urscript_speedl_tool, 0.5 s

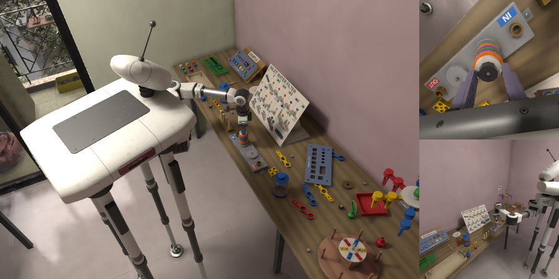R 69 1201 1272, 1 100 1, 8 -1 100, 38. Base. Camera 1334, -7 70 71, 100 10 0

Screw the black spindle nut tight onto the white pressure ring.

speedl(in_tool([0.000, 0.000, 0.000, 0.00, 0.00, -1.45]), a=5)
rq_move(167)
set_base([0.000, 0.000, 0.000])
